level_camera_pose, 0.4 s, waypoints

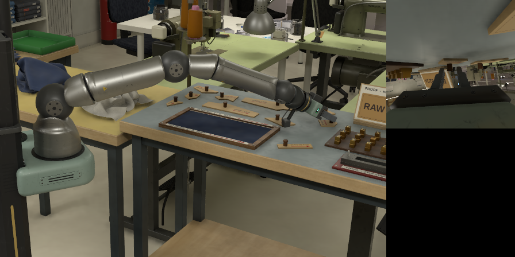R 478 740 1990, 79 50 35, -40 0 91, 30. Base. Camera 768, 1 37 93, 100 -2 0
R619685748579550535460500591030 B500500500

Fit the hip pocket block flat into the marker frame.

R620686748579550535460500591024
